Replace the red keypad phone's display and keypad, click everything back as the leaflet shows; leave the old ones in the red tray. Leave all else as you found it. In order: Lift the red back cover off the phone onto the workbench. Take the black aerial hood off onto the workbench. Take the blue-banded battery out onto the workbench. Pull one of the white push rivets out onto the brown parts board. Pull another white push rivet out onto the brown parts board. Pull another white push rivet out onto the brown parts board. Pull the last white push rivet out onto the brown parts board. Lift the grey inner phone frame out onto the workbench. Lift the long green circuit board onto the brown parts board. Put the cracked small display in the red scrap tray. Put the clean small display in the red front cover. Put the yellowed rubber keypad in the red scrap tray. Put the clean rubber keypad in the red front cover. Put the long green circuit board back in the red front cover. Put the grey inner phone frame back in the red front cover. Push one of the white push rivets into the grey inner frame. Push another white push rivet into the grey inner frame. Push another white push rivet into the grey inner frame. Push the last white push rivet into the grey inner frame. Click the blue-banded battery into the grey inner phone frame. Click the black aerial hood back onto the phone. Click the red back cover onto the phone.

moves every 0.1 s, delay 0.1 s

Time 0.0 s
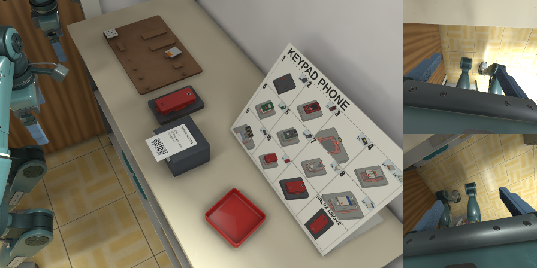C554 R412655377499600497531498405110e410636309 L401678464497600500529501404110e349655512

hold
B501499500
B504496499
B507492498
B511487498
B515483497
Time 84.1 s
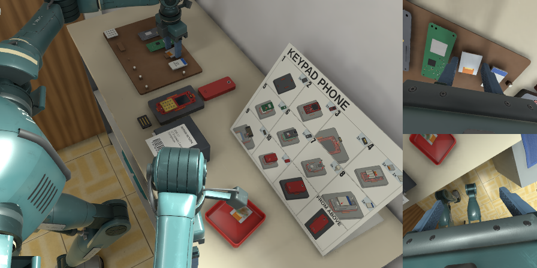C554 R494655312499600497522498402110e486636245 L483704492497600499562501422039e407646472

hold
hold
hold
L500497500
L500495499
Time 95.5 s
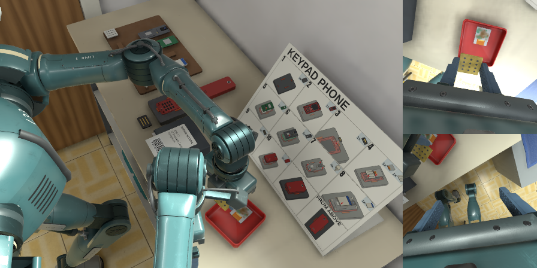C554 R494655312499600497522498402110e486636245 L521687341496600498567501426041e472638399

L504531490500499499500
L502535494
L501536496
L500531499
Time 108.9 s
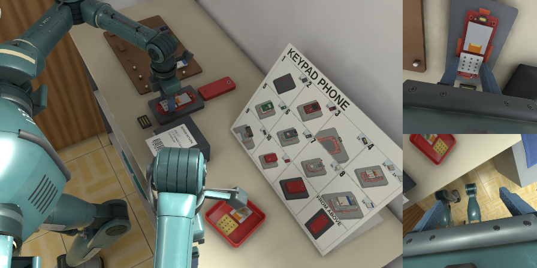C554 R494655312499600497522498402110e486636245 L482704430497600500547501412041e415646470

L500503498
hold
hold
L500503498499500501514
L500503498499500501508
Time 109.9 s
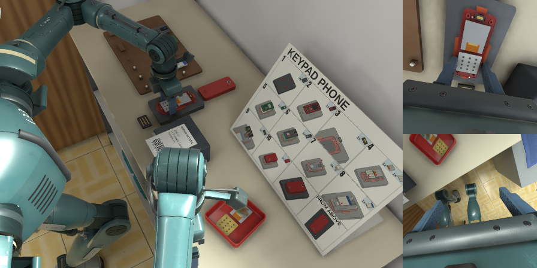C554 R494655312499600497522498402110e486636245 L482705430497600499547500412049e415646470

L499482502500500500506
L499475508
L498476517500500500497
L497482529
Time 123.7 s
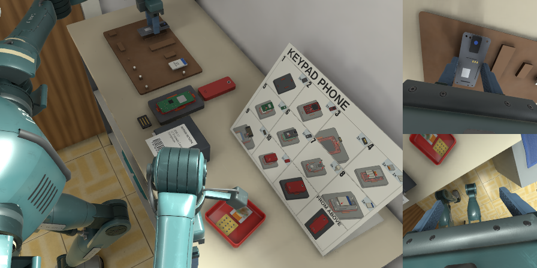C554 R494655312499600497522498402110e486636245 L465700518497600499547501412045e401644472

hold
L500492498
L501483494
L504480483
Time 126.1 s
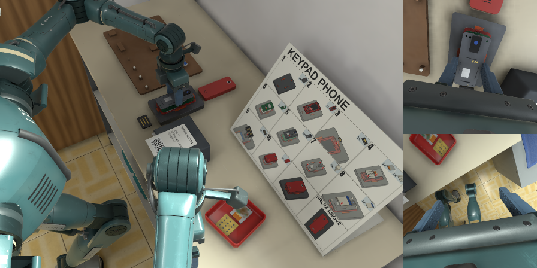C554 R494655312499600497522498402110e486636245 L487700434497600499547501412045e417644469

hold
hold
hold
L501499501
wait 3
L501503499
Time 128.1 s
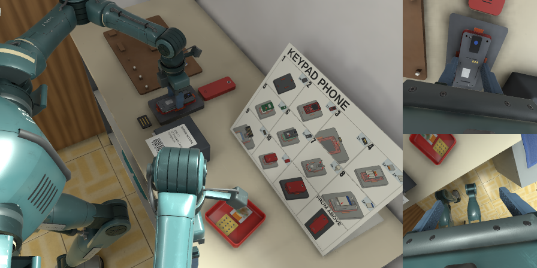C554 R494655312499600497522498402110e486636245 L487703434497600499547501412045e418645469

L500501499499500500514
L500501499499500500509
hold
hold
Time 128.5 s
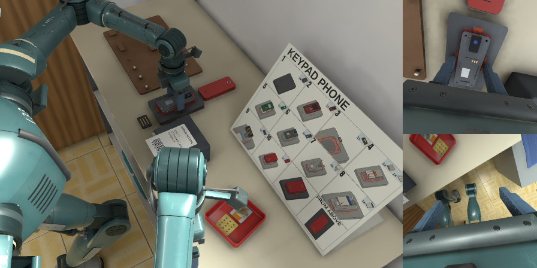C554 R494655312499600497522498402110e486636245 L487703433497600498547500412054e418646469

hold
hold
L500490501
L500481503500503500500
L502478511500516499500
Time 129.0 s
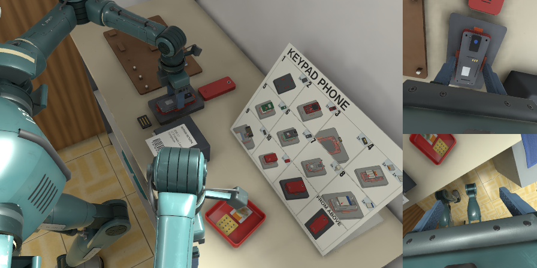C554 R494655312499600497522498402110e486636245 L487698434497600499543500410054e417645469

L504482520500530500462
L505489526501539500500
L506496529501542500500
L506500531500544500500
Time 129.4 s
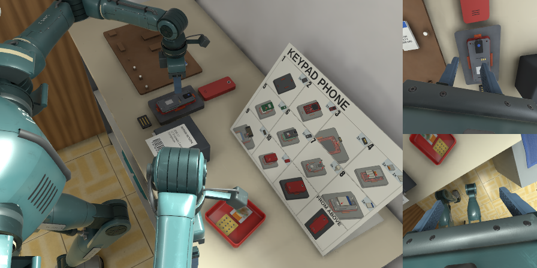C554 R494655312499600497522498402110e486636245 L489694442497600501495501400034e415643470

L506501531500544500500e498497501
L507500531500544500500e498496501
L507500531501544500500
L506504530501542500500
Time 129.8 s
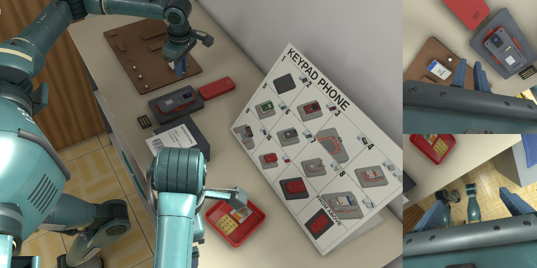C554 R494655312499600497522498402110e486636245 L490694454498600502436500424016e415643470

L504509527500538500500
L503514518500525499500
L502516508501511499500
L500511503501503500500
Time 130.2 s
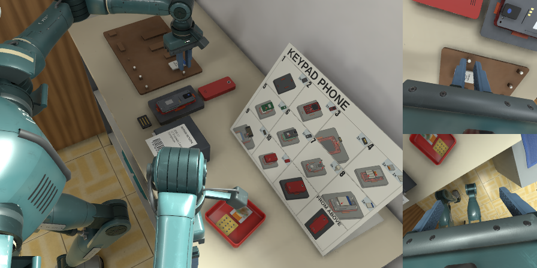C554 R494655312499600497522498402110e486636245 L490700462499600503412501453016e415644470

hold
hold
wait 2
L499503499
L499507498
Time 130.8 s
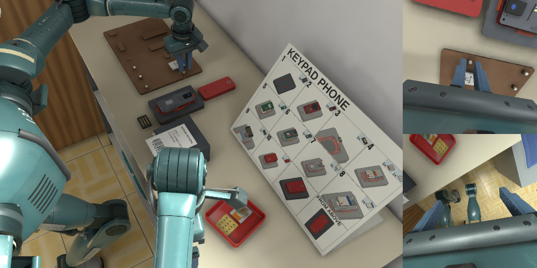C554 R494655312499600497522498402110e486636245 L490701462499600503412501453016e415645470

L499509498
L500508499
L500505500
L500503500
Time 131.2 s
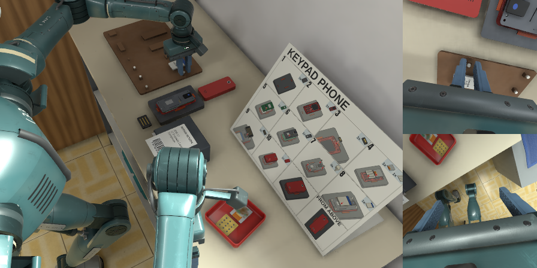C554 R494655312499600497522498402110e486636245 L490704461499600503412501453016e415646470

hold
hold
L500500500500500500484
hold
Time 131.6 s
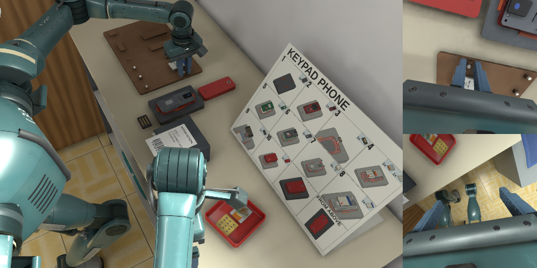C554 R494655312499600497522498402110e486636245 L490704461499600503412501453016e415646470

hold
hold
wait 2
L500499500
L500497500
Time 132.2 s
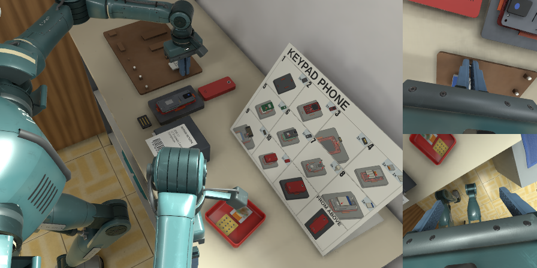C554 R494655312499600497522498402110e486636245 L490704461499600503412501453006e415646470

L500494500
L500492500
L500491500
L500491500
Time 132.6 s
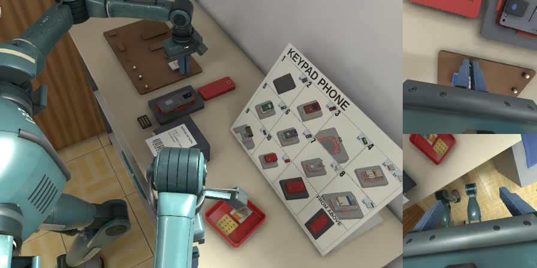C554 R494655312499600497522498402110e486636245 L490701461499600503412501453006e414645470

L500494500
hold
hold
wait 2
L501493497
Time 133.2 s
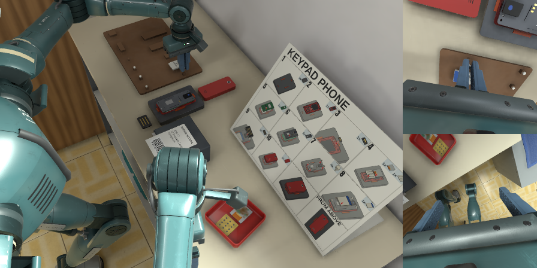C554 R494655312499600497522498402110e486636245 L490700461499600503412501453006e414645470

L502486492
L506485479e508494498
L509491466e515495496
L512496456e519497494
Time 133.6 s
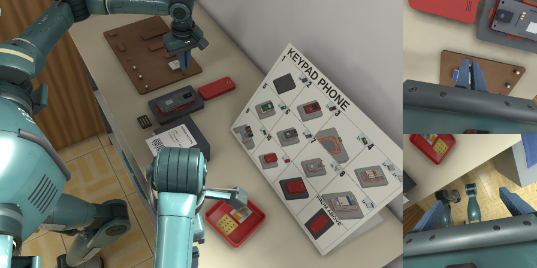C554 R494654312499600497522498402110e486636245 L491695455499600503412501453006e418643469

L513498453
L511500456
L508503463
L505508476
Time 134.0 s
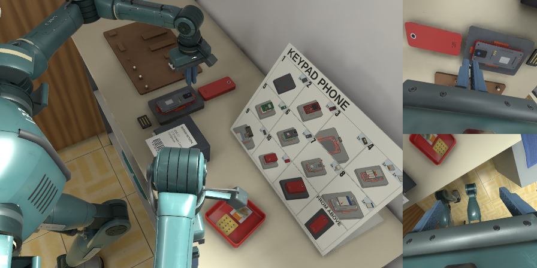C554 R494655312499600497522498402110e486636245 L496694436499600504412501453006e427643466

L503511488
L502508496
hold
hold
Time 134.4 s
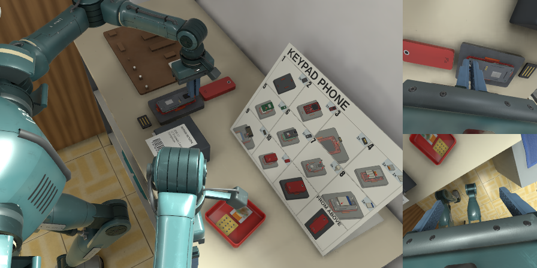C554 R494655312499600497522498402110e486636245 L498698431499600503412501453006e428644465

hold
L499503499
L499506499
L499507499
L499506499
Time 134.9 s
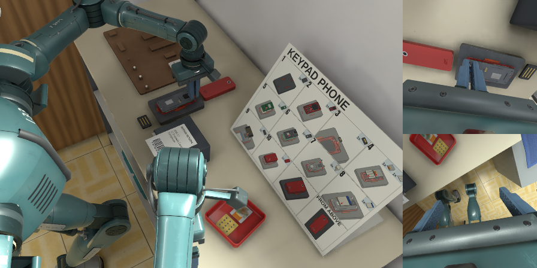C554 R494655312499600497522498402110e486636245 L497699431499600503412500453006e428645465

L500505500
L501504500
hold
hold
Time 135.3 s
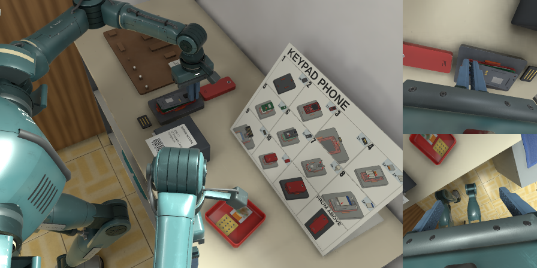C554 R494654312499600497522498402110e486636245 L497701431499600503412501453006e428646465

L500500500
L499499500
L500498500
L501499501
L501502501
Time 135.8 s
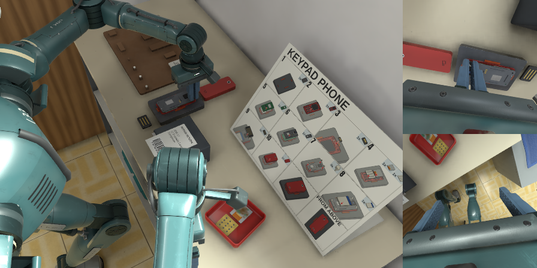C554 R494655312499600497522498402110e486636245 L497700431499600503412501453006e428646465

L500504500
L500503500
hold
hold
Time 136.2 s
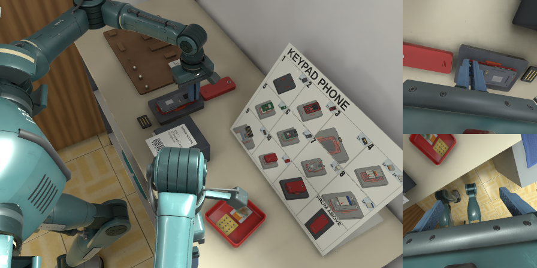C554 R494655312499600497522498402110e486636245 L497701431499600503412501453006e428646465

L500502500
L500504500
L500504500
L501503499
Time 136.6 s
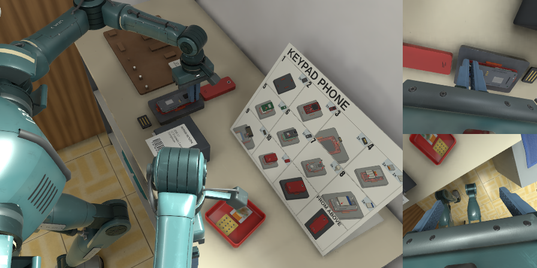C554 R494654312499600497522498402110e486636245 L498702431499600503412501453006e428646465

hold
L500503500500500500514
L500503500500500500512
hold
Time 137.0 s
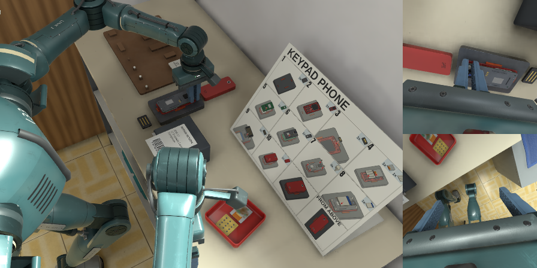C554 R494655312499600497522498402110e486636245 L498703431499600504412501453017e429646465

hold
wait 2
L498491500
L496481502
L489477509e486489507
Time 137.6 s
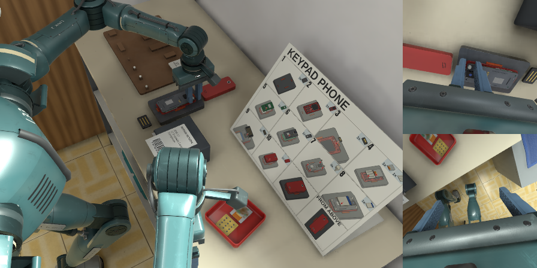C554 R494655312499600497522498402110e486636245 L497699431499600503412500453018e428645465

L479481517500500500503e476490511
L468489525e464494514
L460496531499500500495
L456499534
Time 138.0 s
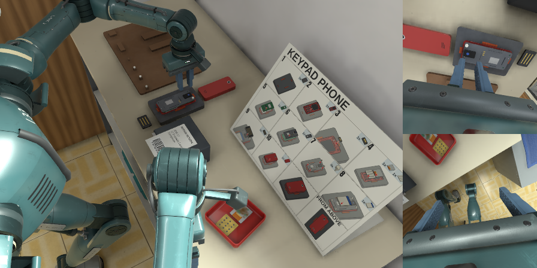C554 R494655312499600497522498402110e486636245 L484694441499600503412501453018e413642470

L456500534
L457500533
L457499533
L456499533
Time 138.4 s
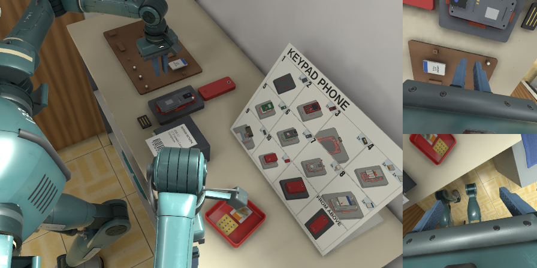C554 R494655312499600497522498402110e486636245 L468693454499600502412501453016e391642473

L456501532
L462506527
L471512521
L483516513
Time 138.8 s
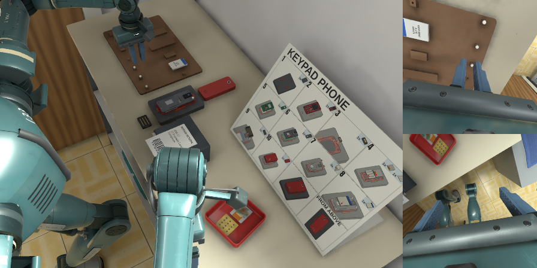C554 R494654312499600497522498402110e486636245 L449696467499600502412501453016e374641470

L492517507
L498511502
hold
L500501500
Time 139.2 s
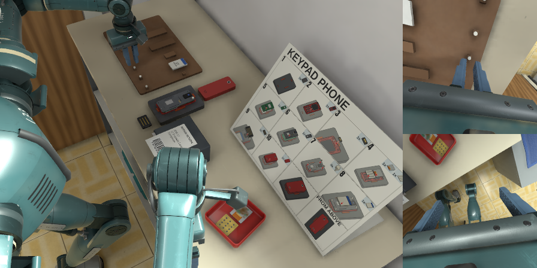C554 R494655312499600497522498402110e486636245 L447701469499600503412500453016e372641469

hold
hold
L501503499501500500500
L501507499
L501508499
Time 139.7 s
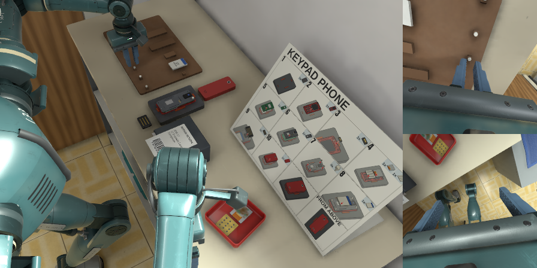C554 R494655312499600497522498402110e486636245 L447703469499600503412501453016e372641470

L502507499
L502506499
L501504500
hold
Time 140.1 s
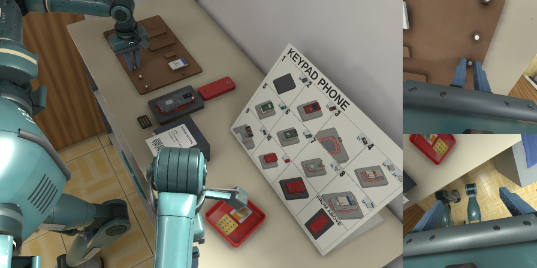C554 R494655312499600497522498402110e486636245 L448705469499600503412501453016e373641470

L500501500
L500500500500500500485
L500500500
hold
hold
